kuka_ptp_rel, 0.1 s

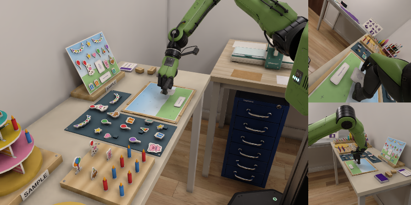R joints -36 124 110 23 76, 464 -285 36, 13 3 -99, 44 89 9, 24, tips 17 19 107, 16 73 108, 6 44 64, -10 42 58. Torso joints 539. Base. Camera 619 605 522, -10 -86 -51, -99 12 -1

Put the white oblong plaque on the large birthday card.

PTP_REL {A1 0.43, A2 0.09, A3 -0.06, A4 0.46, A5 0.34}
GRIP(9.0)
SET_torso({t1 -1.2})
